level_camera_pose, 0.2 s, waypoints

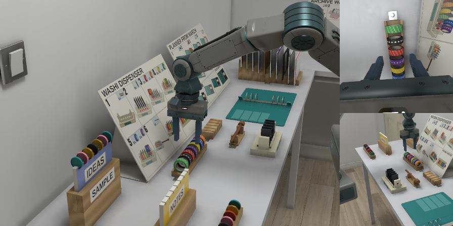R 46 638 1334, 0 100 1, -93 -1 36, 56. Camera 1515, 0 38 92, 100 1 0
R511659583500600501407499536056

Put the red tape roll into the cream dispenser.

R511662583499600501406499535056
